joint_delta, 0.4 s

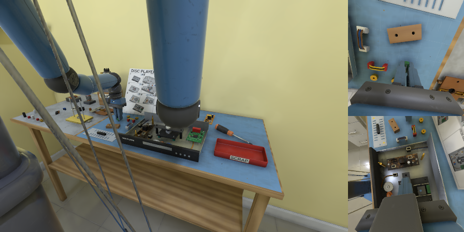R joints -13 6 91 31 -89 -76, 464 -10 113, 0 53 -85, 100 1 0, 0. L joints 10 15 69 0 -85 -10, 512 295 23, -1 0 -100, -1 100 0, 11. Torso joints 793. Base. Camera -161 -307 436, 85 32 -43, 36 -93 1

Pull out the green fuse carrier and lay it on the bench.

R500502497500501500500 L500503483500515500489 B500500500
